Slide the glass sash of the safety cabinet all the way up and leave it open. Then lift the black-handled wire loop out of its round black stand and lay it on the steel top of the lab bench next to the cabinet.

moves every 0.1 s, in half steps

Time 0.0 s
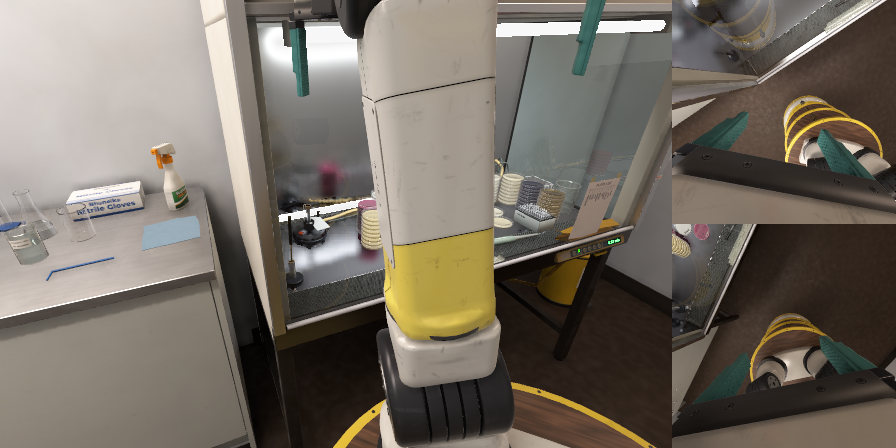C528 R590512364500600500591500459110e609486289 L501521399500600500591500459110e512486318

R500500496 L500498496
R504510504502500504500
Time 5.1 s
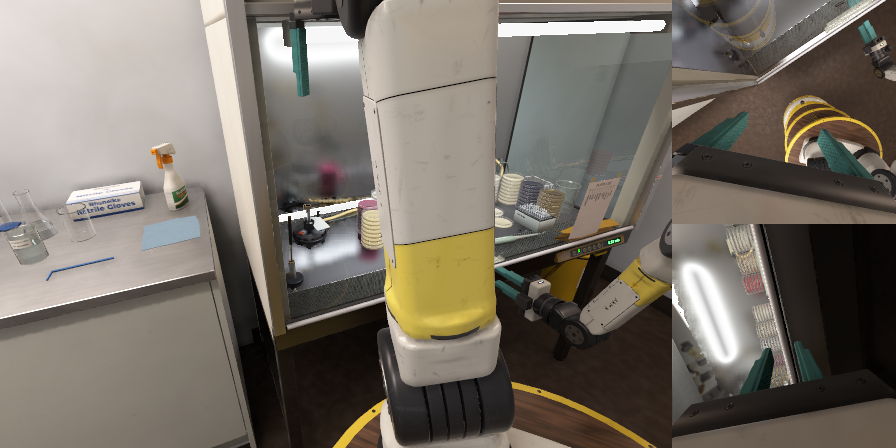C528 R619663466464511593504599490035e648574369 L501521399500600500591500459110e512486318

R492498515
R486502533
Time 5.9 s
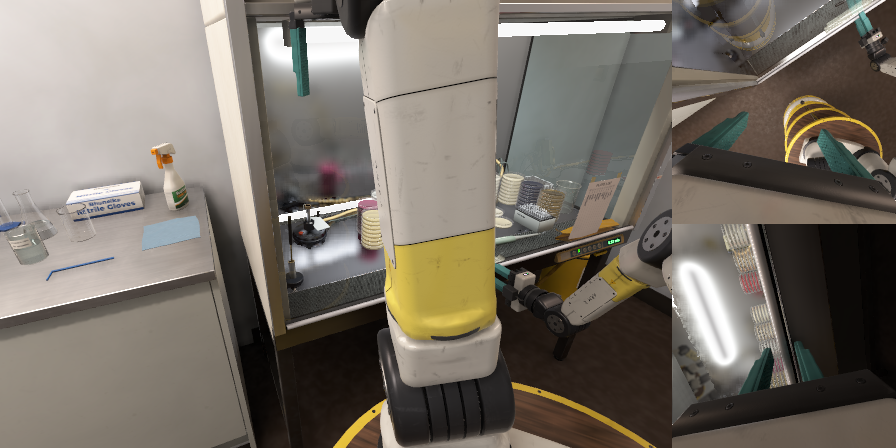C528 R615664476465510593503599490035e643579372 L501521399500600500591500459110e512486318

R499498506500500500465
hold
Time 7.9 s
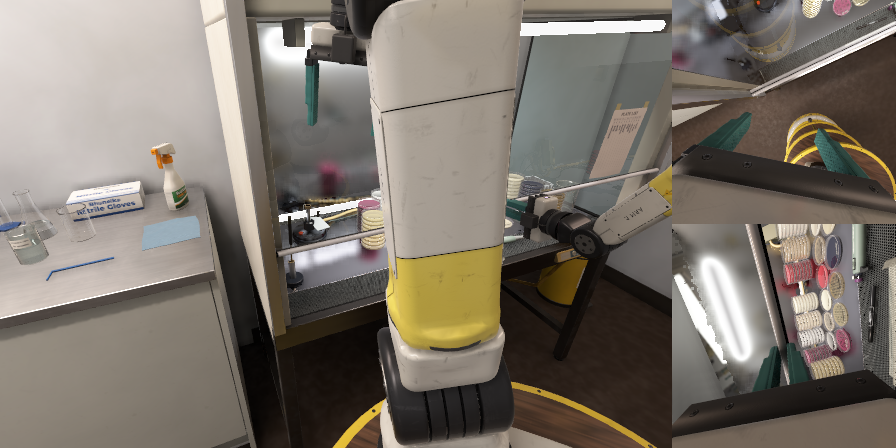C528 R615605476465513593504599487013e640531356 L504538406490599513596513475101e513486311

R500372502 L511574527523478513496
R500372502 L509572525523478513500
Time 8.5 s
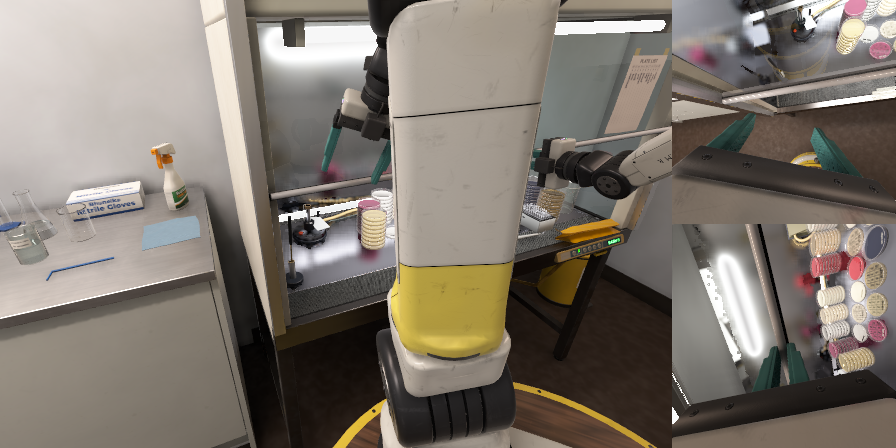C528 R615570476464514592505599487013e635512341 L506561414468589532595532507089e516486305

R500376502 L503558510525478513496
R500384502 L503556506525478513500
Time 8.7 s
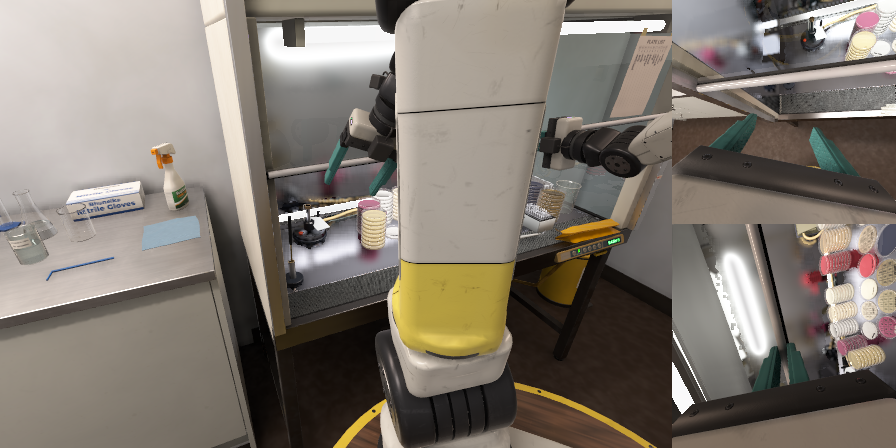C528 R615558476464513592504599488013e633508337 L507568415460584537592535518085e517486306

R500400502 L504552502521478512497
R500416502 L502544500519480512500
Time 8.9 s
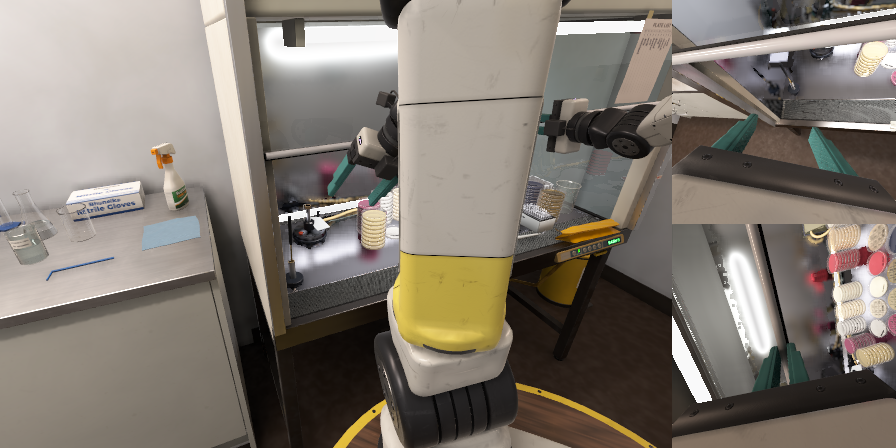C528 R615549476464513593504599488013e632505333 L507574416453579539588538528082e518486309

R500436502 L500534498515484510500
R500452502 L500524496511488505500
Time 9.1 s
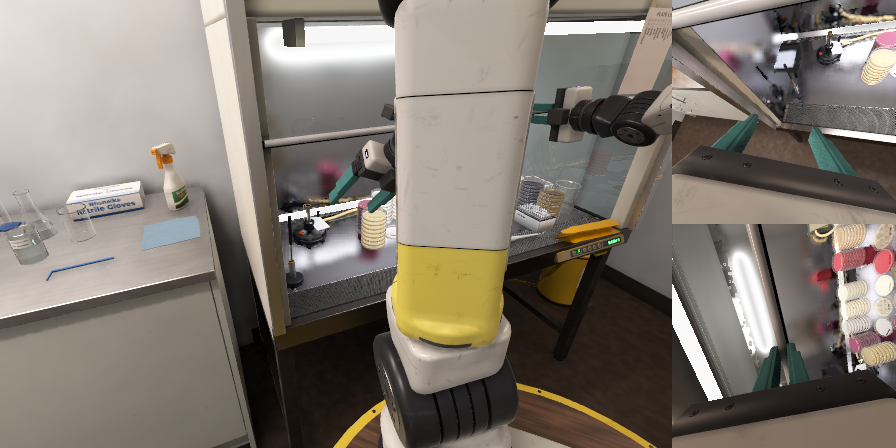C528 R615544476464512593504599489013e631503331 L507577416448575541585540535082e519485312

R500468502 L500514496508492503500
R500474502
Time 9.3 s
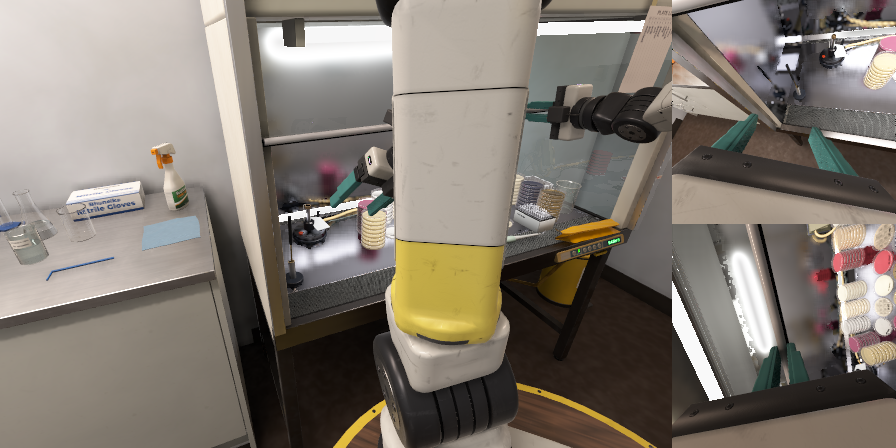C528 R615544476464513593505599488013e631503331 L507579416447574541584540538082e519485314

L498500498500500500497
L498498498500500500497
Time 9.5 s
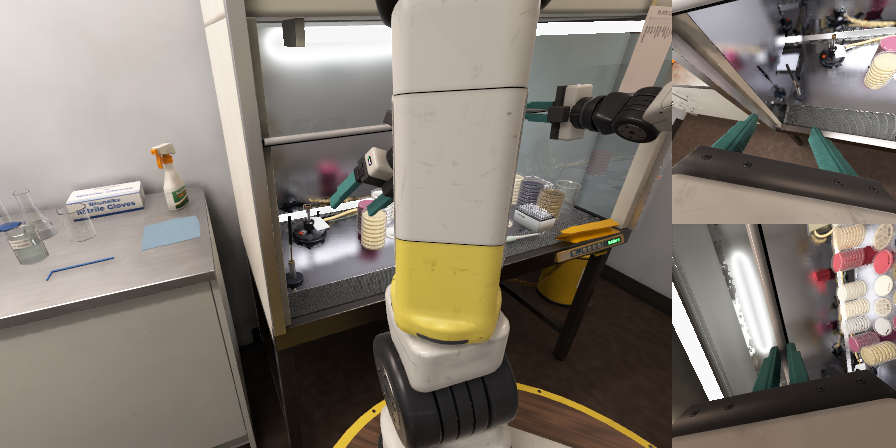C528 R615544476464513592505599488013e631503331 L507579416447574541584540537082e519485314

hold
hold
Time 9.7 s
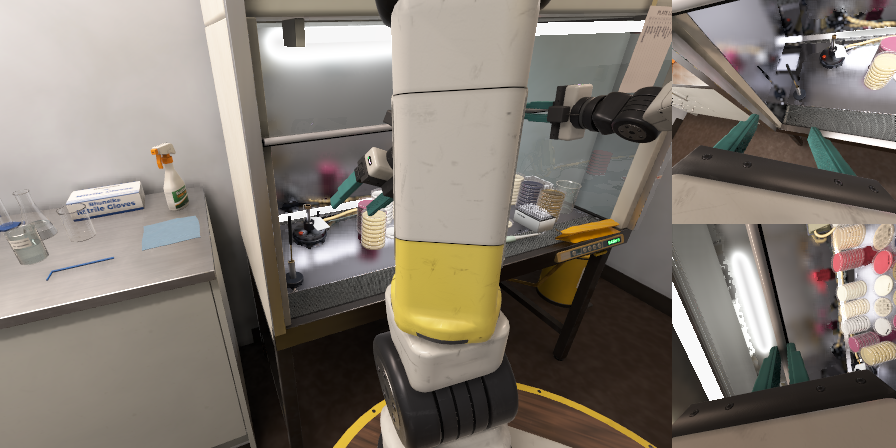C528 R615544476464513592505599488013e631503331 L507579416447574541584540538079e519485314

hold
hold
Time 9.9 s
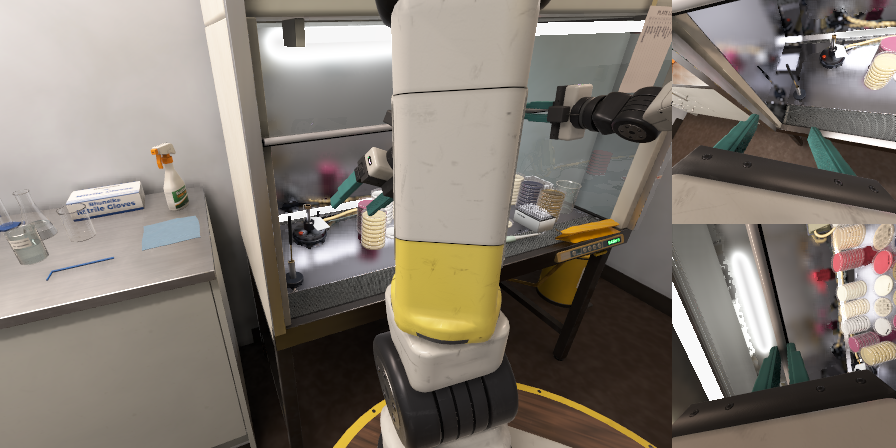C528 R615544476464513592505599488013e631503331 L507579416447574541584540538079e519485314

hold
hold
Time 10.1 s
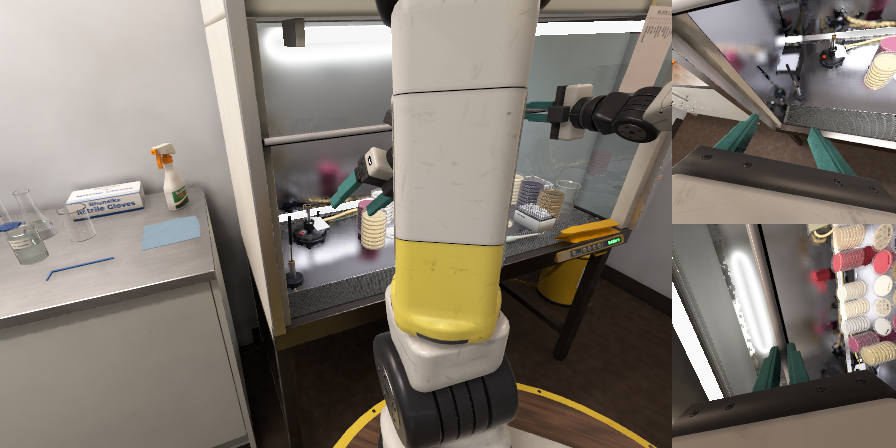C528 R615544476464513592505599487013e631503331 L507579416447574541584540538079e519485314

L498498496
L499498494
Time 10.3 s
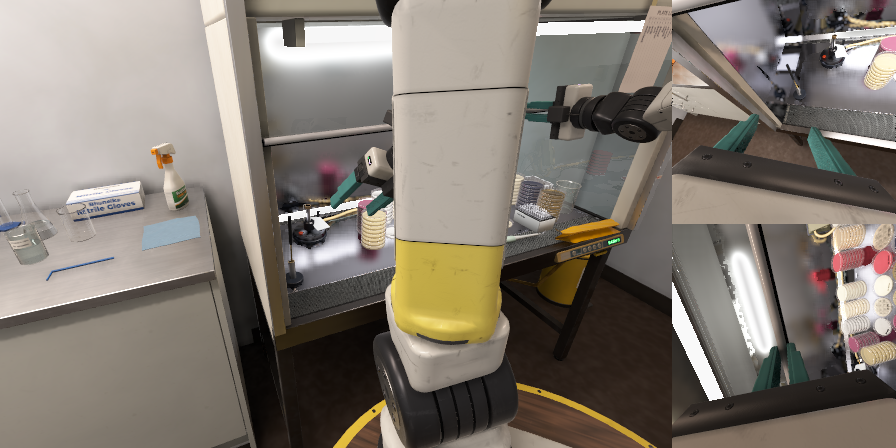C528 R615544476464513592505599487013e631503331 L507579415447574541584540538079e519485314

hold
hold
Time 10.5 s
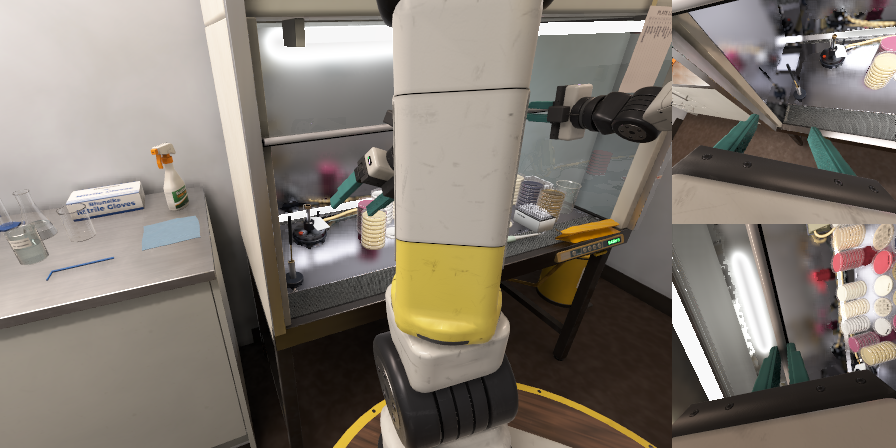C528 R615544476464513592505599487013e631503331 L507579415447574541584540538079e519485314

hold
R500482502506502503533 L490506515508498503500
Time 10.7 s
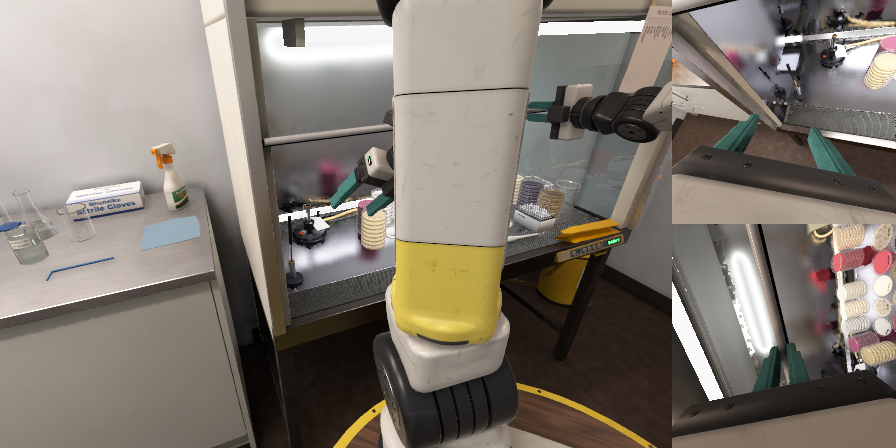C528 R615544476465513593505599488013e631503331 L507579416446573542584540538079e519485314

L482518534515494506495
L475528547521490508500
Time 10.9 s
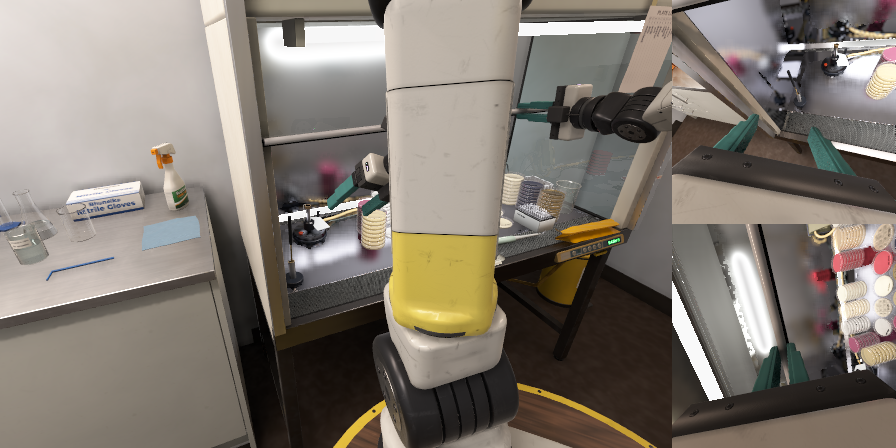C528 R615544476465513593504599488014e631503331 L504581421443569545581539543079e518485319

R500482502506500503500 L469530557527488509491
L465532560531488512500
